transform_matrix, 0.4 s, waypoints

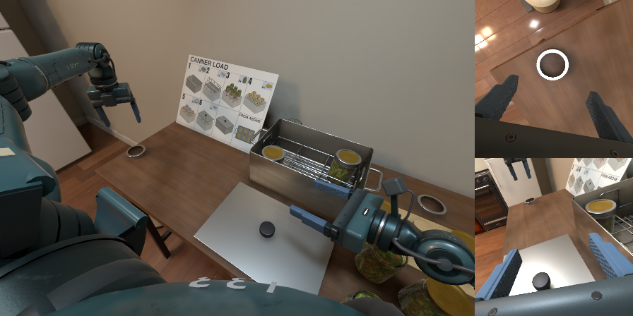R 395 58 166, 18 95 -26, 98 -19 -1, 88. L 373 699 147, 0 1 -100, 76 -65 0, 89. Base. Head 33 43. Camera 98 45 520, 61 40 -68, 55 -83 0
right matrix: 0.061 0.982 0.181 0.395 0.255 -0.191 0.948 0.058 0.965 -0.012 -0.262 0.166; gripper: 0.088
left matrix: 0.652 0.758 0.004 0.373 0.758 -0.652 0.006 0.699 0.007 -0.001 -1.000 0.147; gripper: 0.089
base: 0.000 0.000 0.000
head: 0.583 0.750

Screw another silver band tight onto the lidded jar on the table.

left matrix: 0.632 0.775 0.001 0.369 0.775 -0.632 0.004 0.695 0.004 -0.002 -1.000 0.014
head: 0.580 0.750
